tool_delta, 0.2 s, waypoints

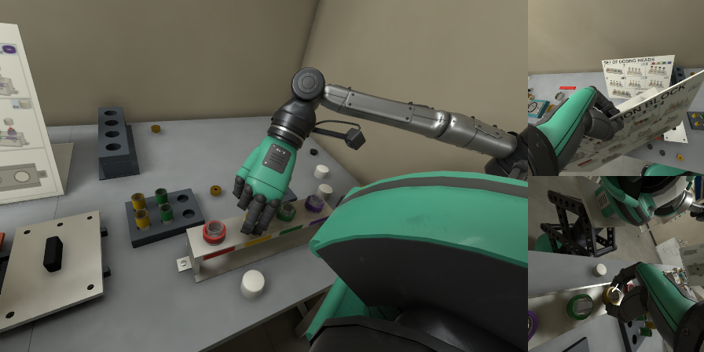R 43 306 255, -17 99 1, -27 -3 -96, 30, tips 15 24 124, 23 69 125, 6 69 125, -10 43 56, -22 42 50. L -415 -57 14, 29 94 19, 82 -14 -56, 0, tips 15 -37 124, 21 -48 125, 4 -49 123, -13 -47 121, -28 -49 109. Base. Head -52 32. Camera 391, 12 63 77, 98 -18 0

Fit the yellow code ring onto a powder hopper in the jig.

R500500504500500500486t501512497i499494499m500494499r500500500l500500501 L500500500t505462479i497532480m500504498r502506497l500500500 B500500500
